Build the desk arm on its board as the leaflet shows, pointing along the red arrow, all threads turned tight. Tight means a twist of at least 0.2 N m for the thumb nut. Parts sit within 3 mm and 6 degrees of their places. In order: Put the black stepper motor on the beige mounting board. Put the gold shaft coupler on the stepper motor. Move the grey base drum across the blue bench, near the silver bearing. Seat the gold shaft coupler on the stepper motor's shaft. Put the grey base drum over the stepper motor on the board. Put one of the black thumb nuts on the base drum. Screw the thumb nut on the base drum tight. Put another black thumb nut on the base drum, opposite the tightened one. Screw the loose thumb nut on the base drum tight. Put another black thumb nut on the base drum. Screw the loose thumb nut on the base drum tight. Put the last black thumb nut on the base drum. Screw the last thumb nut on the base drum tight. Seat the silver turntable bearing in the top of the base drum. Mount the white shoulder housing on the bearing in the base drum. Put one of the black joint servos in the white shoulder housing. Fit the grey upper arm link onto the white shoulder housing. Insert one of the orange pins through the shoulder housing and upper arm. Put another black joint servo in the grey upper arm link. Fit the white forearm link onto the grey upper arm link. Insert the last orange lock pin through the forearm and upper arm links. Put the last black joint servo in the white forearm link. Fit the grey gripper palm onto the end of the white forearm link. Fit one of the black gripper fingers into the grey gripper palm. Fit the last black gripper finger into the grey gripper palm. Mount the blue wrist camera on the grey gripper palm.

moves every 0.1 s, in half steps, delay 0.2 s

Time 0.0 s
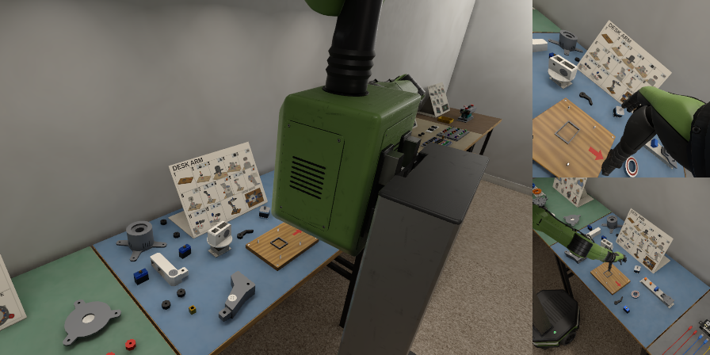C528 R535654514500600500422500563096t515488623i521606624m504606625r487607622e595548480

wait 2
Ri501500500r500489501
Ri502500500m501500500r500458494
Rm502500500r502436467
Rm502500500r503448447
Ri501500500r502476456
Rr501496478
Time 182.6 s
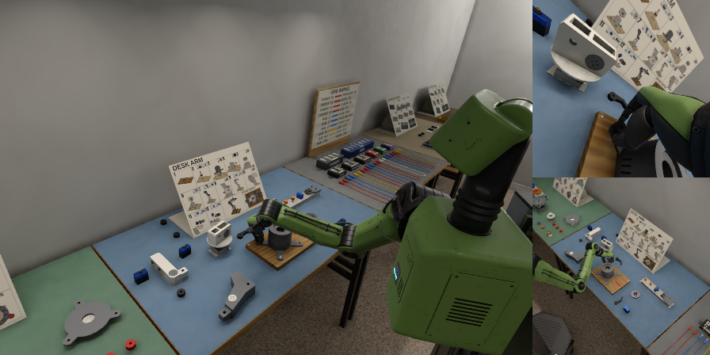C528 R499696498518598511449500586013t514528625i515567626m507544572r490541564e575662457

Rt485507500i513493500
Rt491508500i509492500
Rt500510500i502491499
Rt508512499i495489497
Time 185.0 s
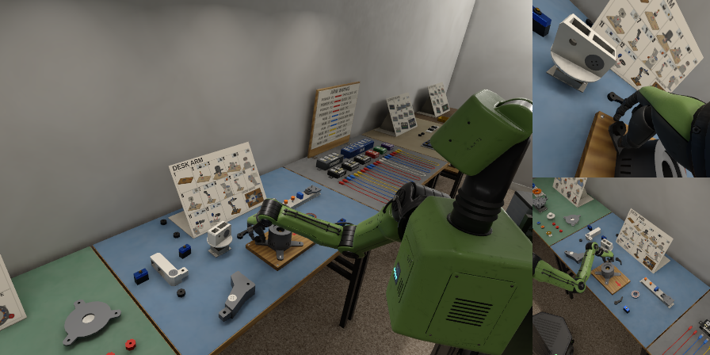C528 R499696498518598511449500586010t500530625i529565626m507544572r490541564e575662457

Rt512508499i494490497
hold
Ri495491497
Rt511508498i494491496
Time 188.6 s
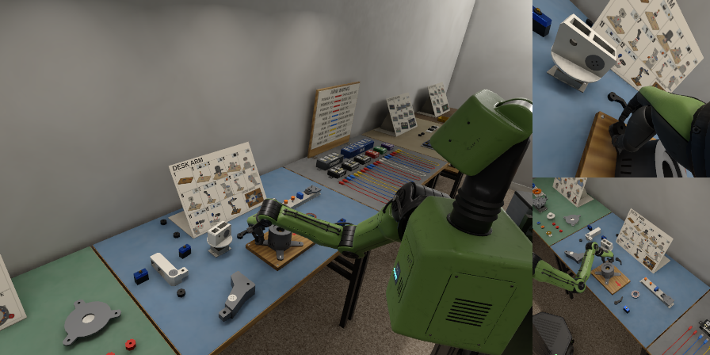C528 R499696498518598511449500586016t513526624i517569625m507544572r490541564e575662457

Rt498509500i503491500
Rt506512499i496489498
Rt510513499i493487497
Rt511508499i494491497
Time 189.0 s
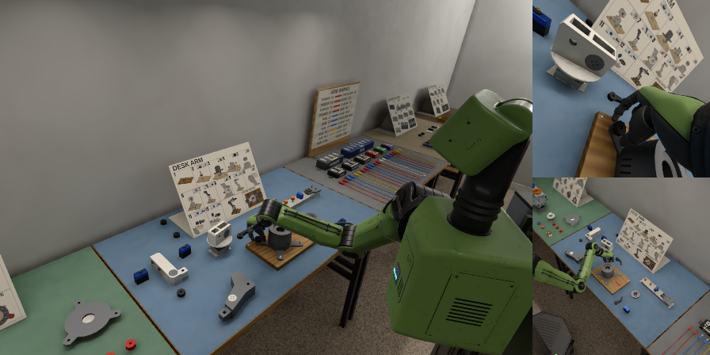C528 R499696498518598511449500586005t499533624i531561626m507544572r490541564e575662457

hold
Rt511508499i495491497
Rt511508498i495491496
Rt511509497i494491496
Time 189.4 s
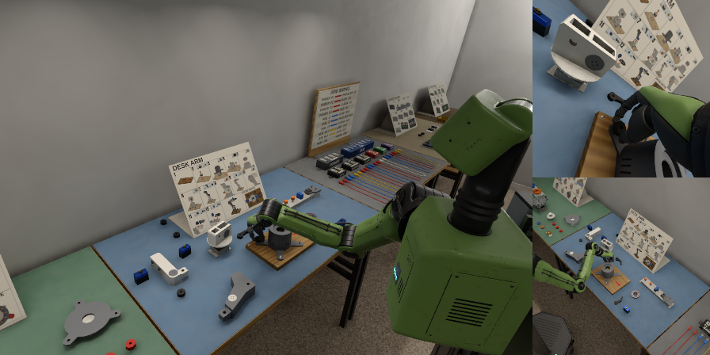C528 R499695498518598511449500586003t503535625i527560626m507544572r490541564e575662457

Rt511510497i493490496
Rt511511497i494489496
Rt511512496i495488496
hold
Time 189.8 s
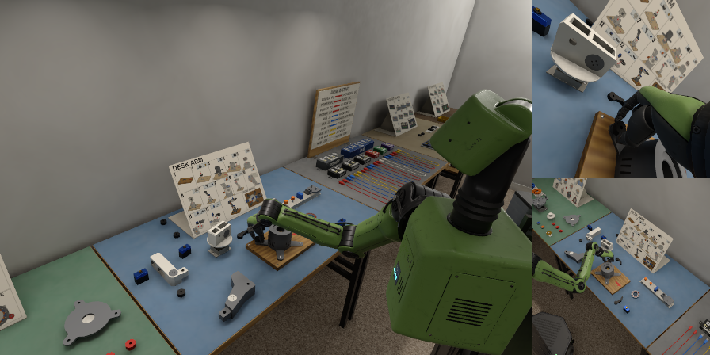C528 R499696498518598511449500586007t508532625i522563626m507544572r490541564e575662457

Rt504498500i497500500
Rt502495500i499503500
Rt501495500i499504499
Rt497497500i504503499
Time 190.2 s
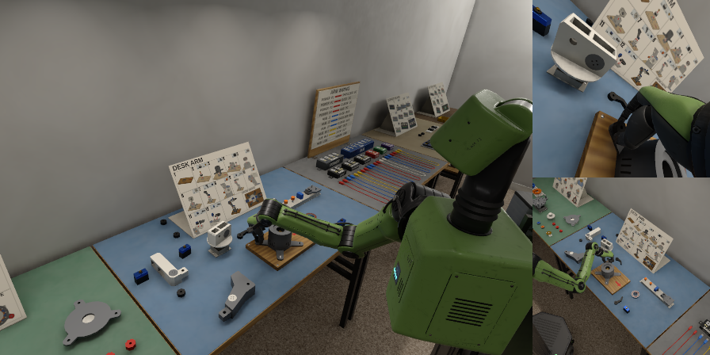C528 R499696498518598511449500586009t513531624i516565626m507544572r490541564e575662457

Rt490500500i509500500
Rt486505500i514496500
Rt487507500i513493500
Rt494509500i506492500
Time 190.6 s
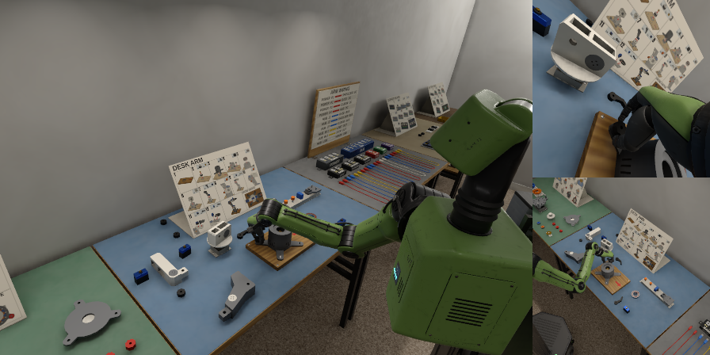C528 R499696498518598511449500586016t511526625i519569626m507544572r490541564e575662457

Rt503511499i498490498
Rt509513499i493487497
Rt512508499
hold
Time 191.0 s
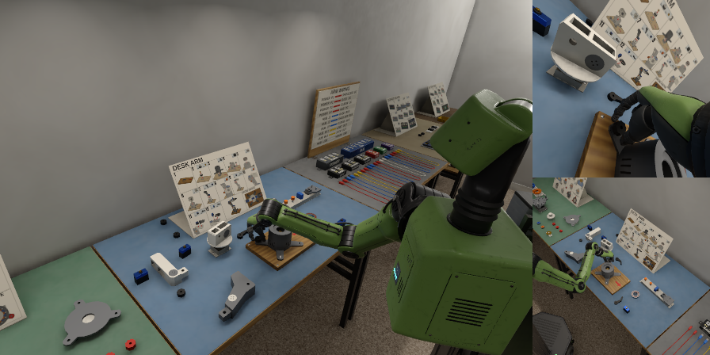C528 R499696498518598511449500586005t499533625i531561626m507544572r490541564e575662457

Rt511506499i495491497
Ri494491496
Rt511508498i493491496
Rt511509497i493490496
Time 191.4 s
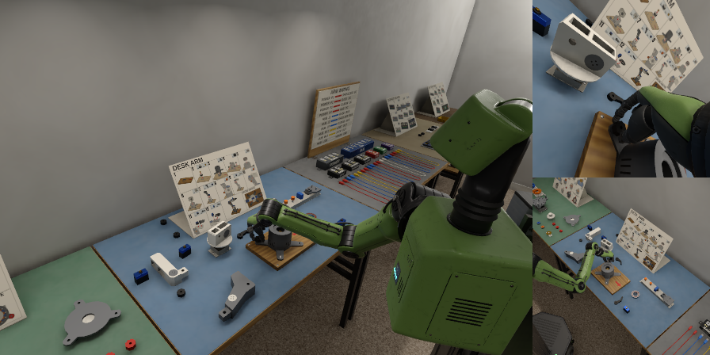C528 R499696499518598511449500586002t504535625i528560626m507544572r490541564e575662457

Rt512510496i494490496
Rt512511496i495489496
hold
Rt505499500i497500500
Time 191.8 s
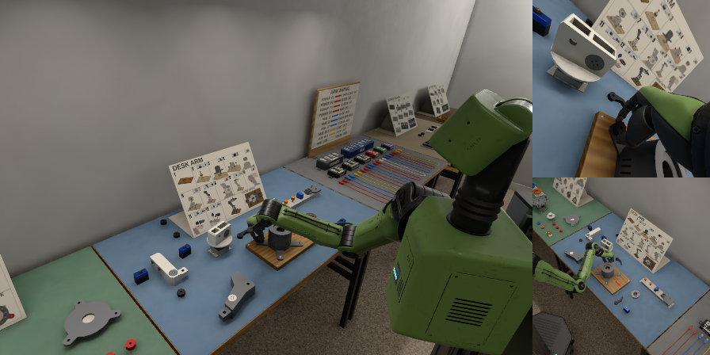C528 R499696498518598511449500586008t508531625i520564626m507544572r490541564e575662457

Rt503497500i498502500
Rt502495500i499504500
Rt499496500i501503499
Rt493499500i507501500
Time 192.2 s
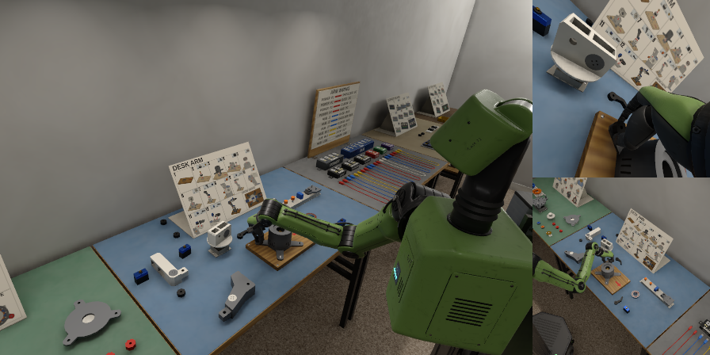C528 R499696498518598511449500586011t513529625i516566626m507544572r490541564e575662457

Rt487503500i512497500
Rt486507500i514494500
Rt491508500i509492500
Rt499510500i501491499
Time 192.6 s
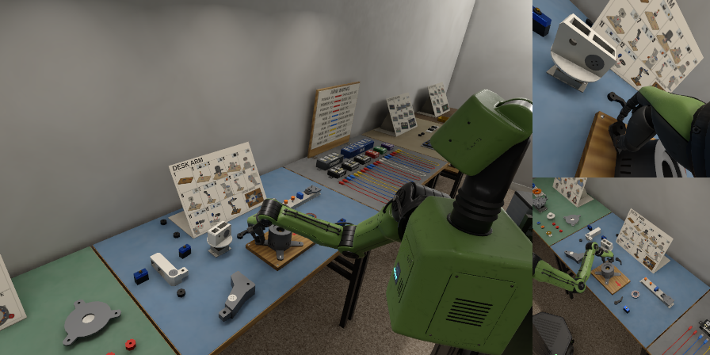C528 R499696498518598511449500586015t508526625i522568626m507544572r490541564e575662457

Rt507512499i495488497
Rt510513498i493487496
Rt511507499i495491497
Ri495491497
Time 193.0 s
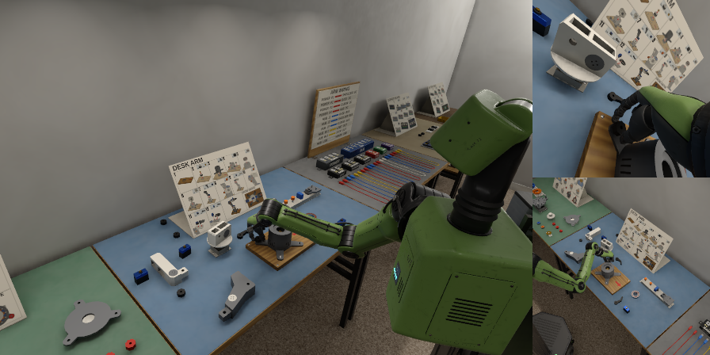C528 R499696498518598511449500586001t501536625i529559626m507544572r490541564e575662457

Rt511507499i494491497
Rt511508498i493491496
Rt512509497i493491496
Rt512510497i494490496
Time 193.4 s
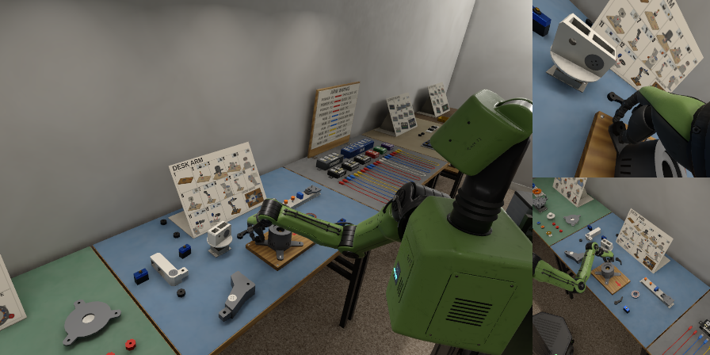C528 R499696499518598511449500586003t503534625i527560626m507544572r490541564e575662457

Rt512511496i495489496
Rt511512496i496488496
hold
Rt504499500i498501500
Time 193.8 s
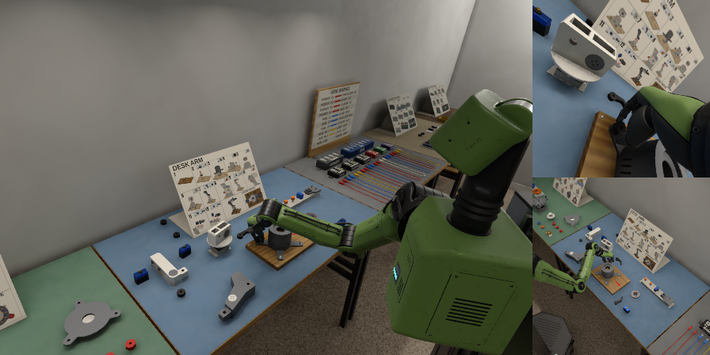C528 R499696498518598511449500586008t509531625i519565626m507544572r490541564e575662457

Rt502496500i499504500
Rt501495500i500504500
Rt496497500i505502500
Rt490501500i511498500
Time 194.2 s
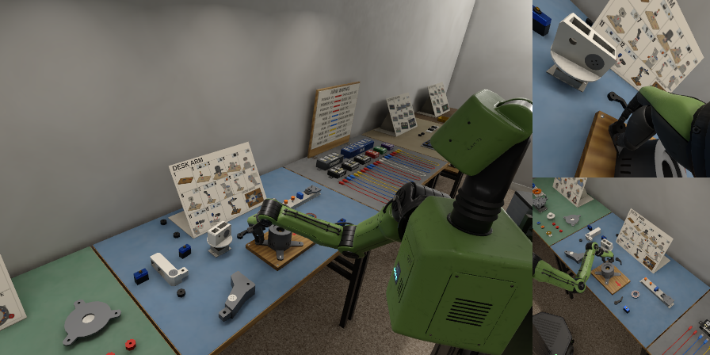C528 R499696498518598511449500586012t514528625i515567626m507544572r490541564e575662457

Rt486506500i514494500
Rt488508500i512493500
Rt496509500i504492499
Rt505511500i497490498
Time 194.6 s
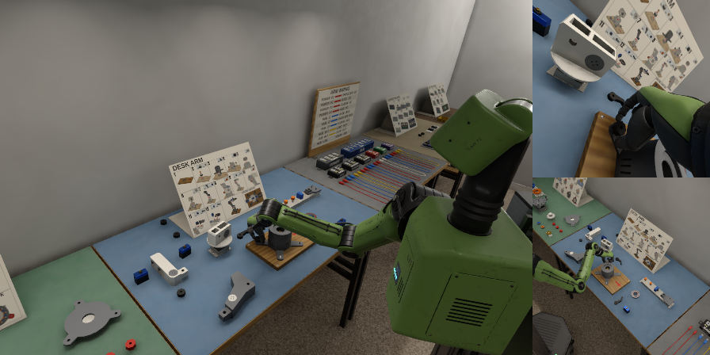C528 R499696498518598511449500586015t507526625i523568626m507544572r490541564e575662457

Rt510513498i493487496
Rt511508499i493490497
hold
Rt511507499
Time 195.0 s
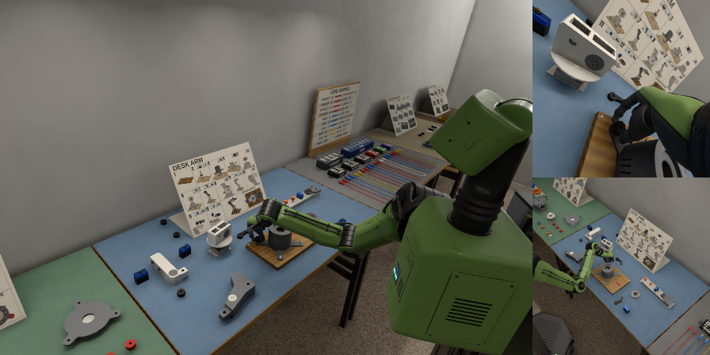C528 R499696498518598511449500586001t501536625i529560626m507544572r490541564e575662457

Rt511509498i495490496
Rt512509497i494490496
Rt512510497i493490496
Rt512511497i494489496
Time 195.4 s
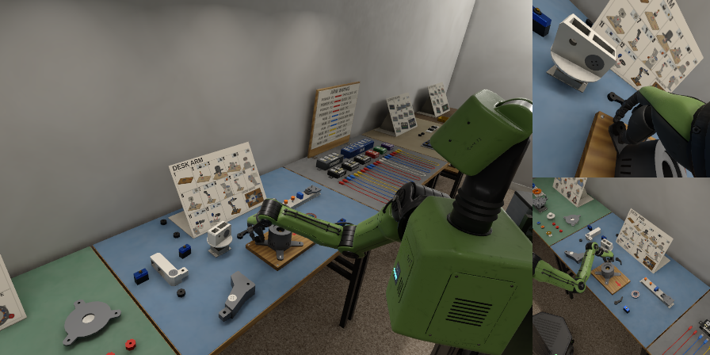C528 R499696498518598511449500586004t504534625i526561626m507544572r490541564e575662457

Rt511512496i495488496
Rt510513496
Rt505499500i497500500
Rt504497500i499502500
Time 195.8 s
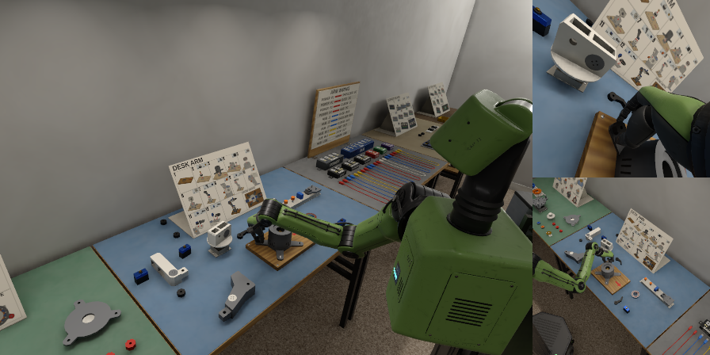C528 R499696498518598511449500586009t509531625i519565626m507544572r490541564e575662457

Rt502495500i499504499
Rt499497500i503502499
Rt492500500i508500500
Rt487504500i513496500
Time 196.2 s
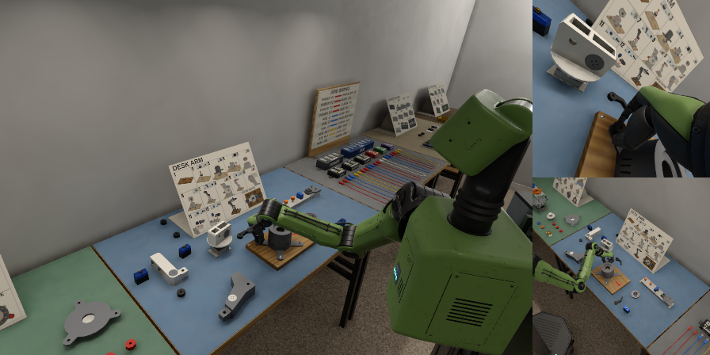C528 R499696498518598511449500586014t514527625i515568626m507544572r490541564e575662457

Rt486507500i513493500
Rt492508500i507492500
Rt501510500i500491499
Rt508513499i494488497
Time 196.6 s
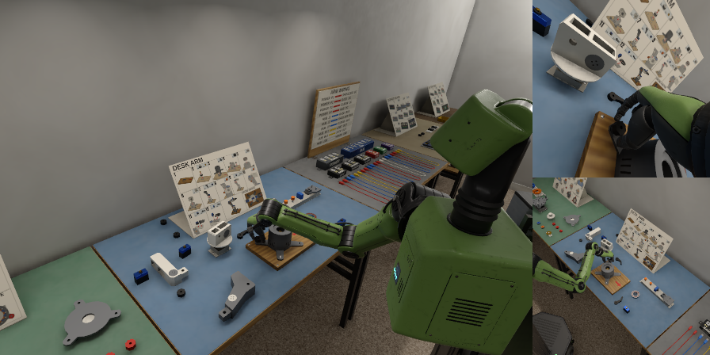C528 R499696498518598511449500586011t502529625i528565626m507544572r490541564e575662457

Rt510513498i493487496
Rt511508499i494490497
Rt511508499
Rt511508498i494491496
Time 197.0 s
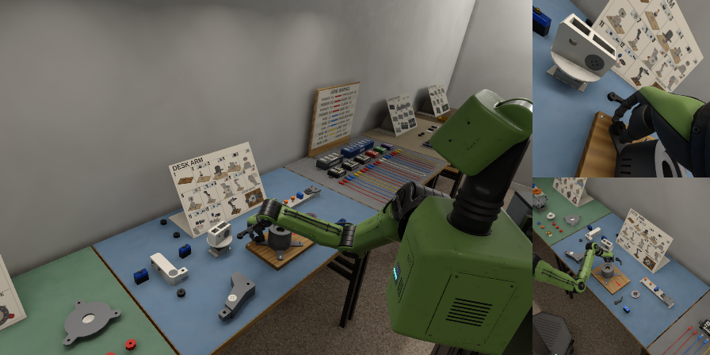C528 R499696498518598511449500586002t501535625i528560626m507544572r490541564e575662457

Rt512509498i494490496
Rt512509497i493490496
Rt512511497i494489496
Rt512512496i495488496
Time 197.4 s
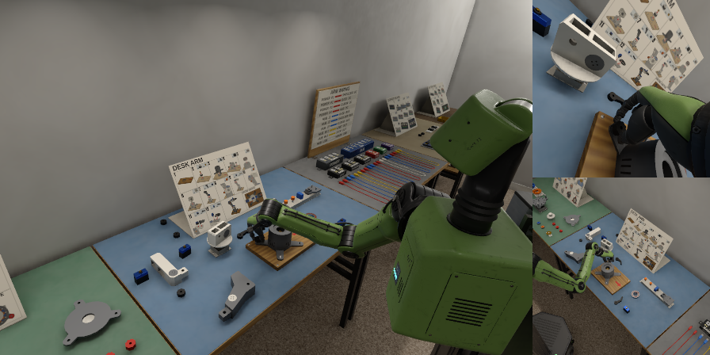C528 R499696498518598511449500586005t504533625i526562626m507544572r490541564e575662457

Rt511513496i496487496
hold
Rt504498500i498501500
Rt502495500i500504500
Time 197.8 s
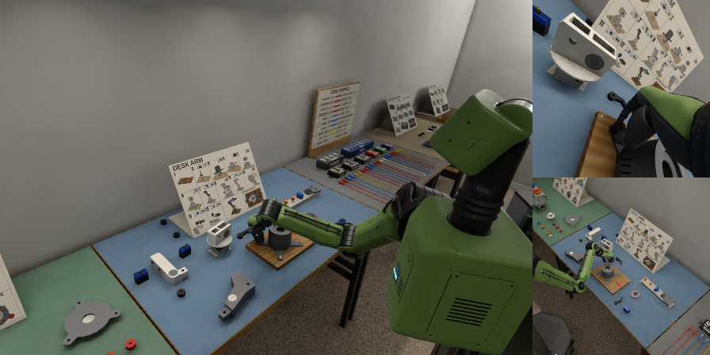C528 R499696499518598511449500586009t511531625i517565626m507544572r490541564e575662457

Rt500495500
Rt495498500i506501499
Rt488502500i511497500
Rt485506500i514494500
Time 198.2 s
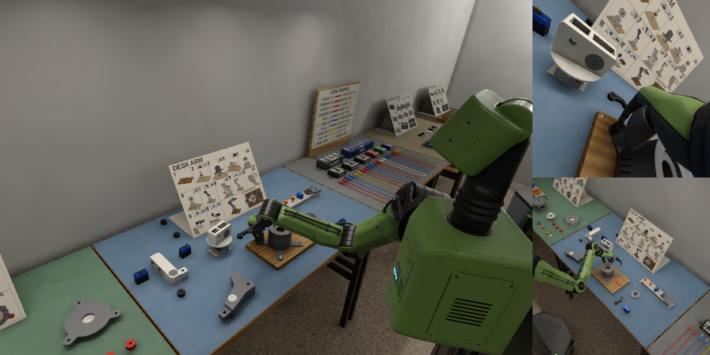C528 R499696498518598511449500586014t514527625i515568626m507544572r490541564e575662457

Rt489508500i510493500
Rt498510500i503492499
Rt506512499i496489497
Rt511513498i494487496
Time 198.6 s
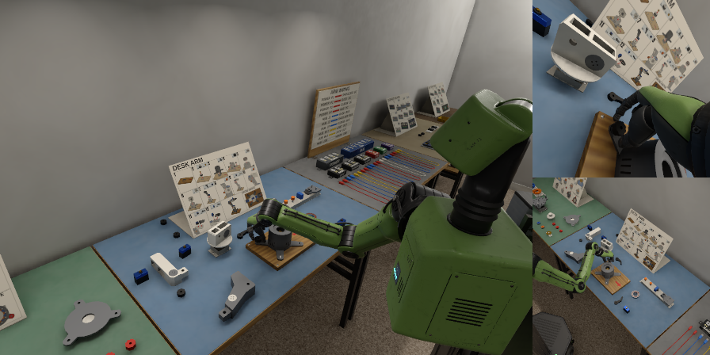C528 R499696498518598511449500586011t501529625i528565626m507544572r490541564e575662457

Rt512509499i494490497
Rt511508499
Rt511508499i494491497
Rt511509498i494490496
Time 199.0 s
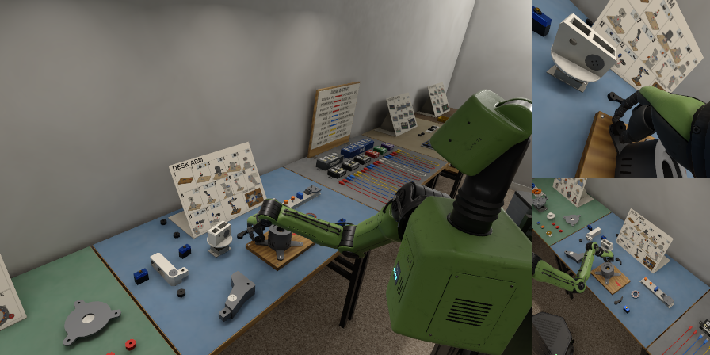C528 R499696498518598511449500586002t502535625i528560626m507544572r490541564e575662457

Rt511510497i493490496
Rt512511496
Rt511511496i495488496
Rt510512496i496488496
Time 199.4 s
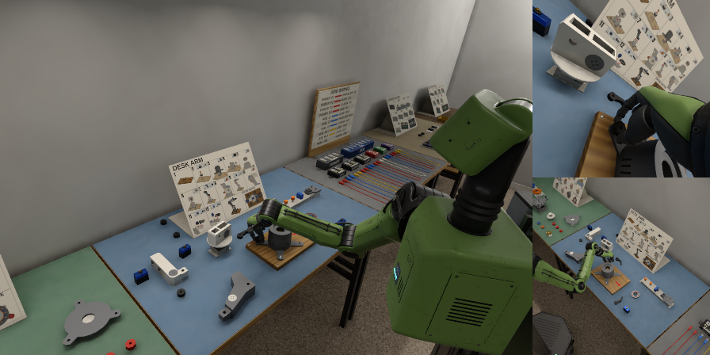C528 R499696498518598511449500586006t506533625i525562626m507544572r490541564e575662457

hold
Rt503499500i497500500
Rt501496500i498503500
Rt501495500i499504500
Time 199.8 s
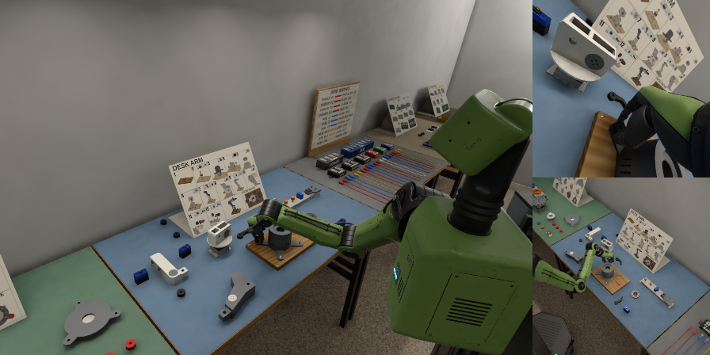C528 R499696499518598511449500586009t513531625i517565626m507544572r490541564e575662457

Rt497497500i503502499
Rt491500500i509500500
Rt486505500i513496500
Rt487507500i513493500
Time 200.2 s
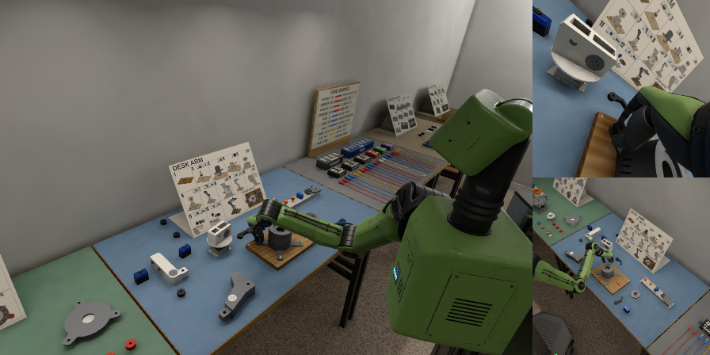C528 R499696498518598511449500586015t514526625i516568626m507544572r490541564e575662457

Rt494508500i506492499
Rt503511499i499490498
Rt509513499i493487497
Rt512509499i494490497
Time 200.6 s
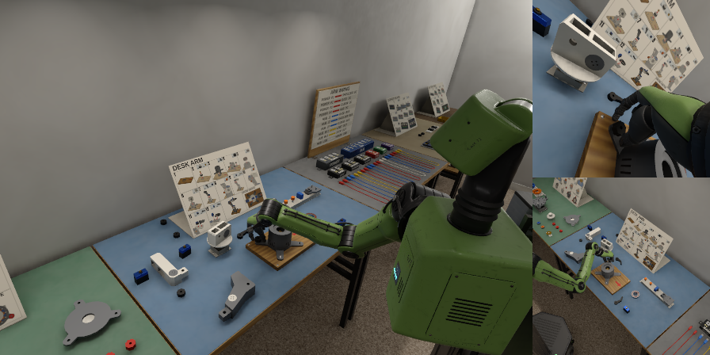C528 R499696498518598511449500586007t499532625i531562626m507544572r490541564e575662457

hold
Ri495491497
Rt510508498i494491496
Rt511508497i494491496
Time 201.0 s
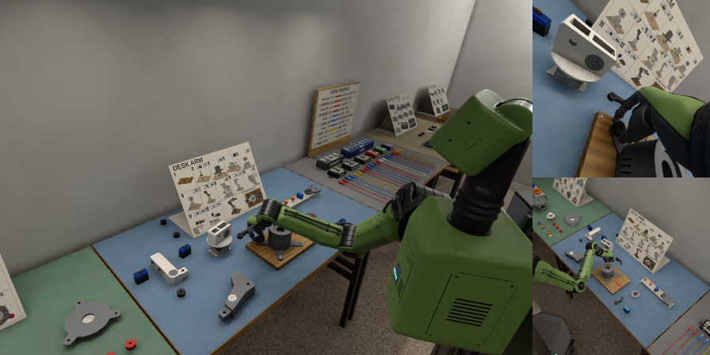C528 R499696498518598511449500586002t503535625i528560626m507544572r490541564e575662457

Rt512509497i494490496
Rt511510496i494489496
Rt511511496i495489496
Ri496488496
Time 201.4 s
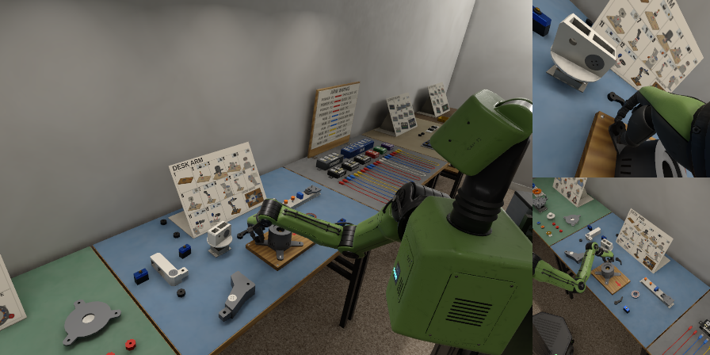C528 R499696499518598511449500586006t507532625i523563626m507544572r490541564e575662457

Rt504499500i497500500
Rt502497500i498502500
Rt501495500i499504500
Rt499496500i502503499
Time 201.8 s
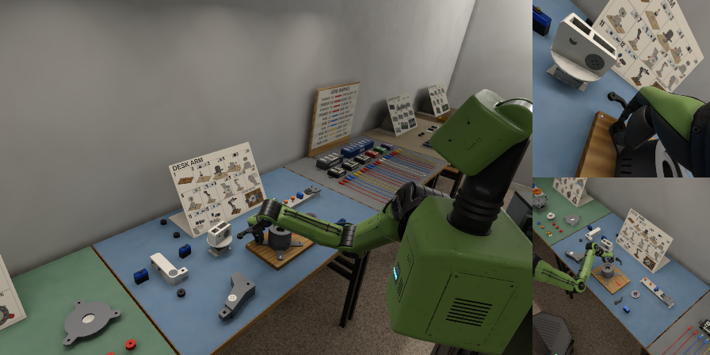C528 R499696498518598511449500586009t513530624i515565626m507544572r490541564e575662457

Rt493499500i507501499
Rt487503500i512497500
Rt486507500i514494500
Rt491508500i509493500
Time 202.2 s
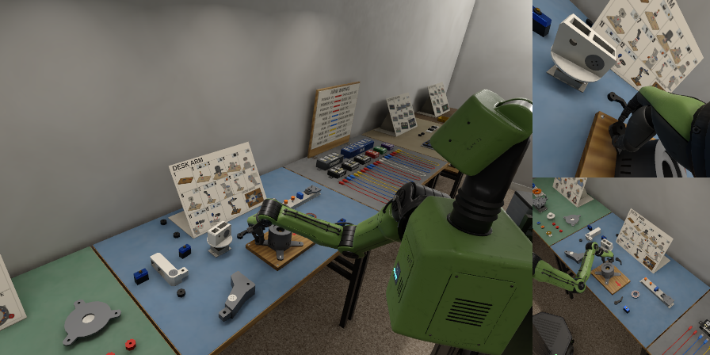C528 R499696498518598511449500586016t512526624i518569625m507544572r490541564e575662457

Rt500510500i502491499
Rt507512499i495488498
Rt510513499i493487497
Rt510507499i494491497
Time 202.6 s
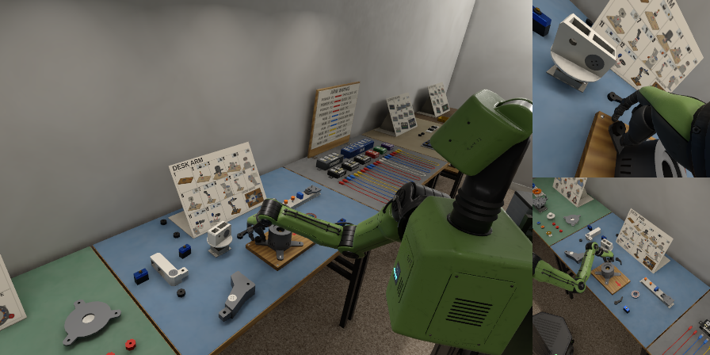C528 R499696498518598511449500586004t499534625i530561626m507544572r490541564e575662457

Rt510507499
Rt511507498i495492496
Rt511508498i494491496
Rt511509497i493491496
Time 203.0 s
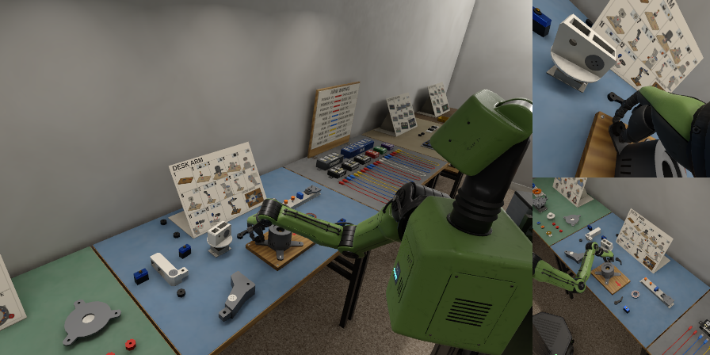C528 R499696498518598511449500586002t503535625i527560626m507544572r490541564e575662457

Rt512510497
Rt512511496i495489496
Ri496488496
Rt510512496
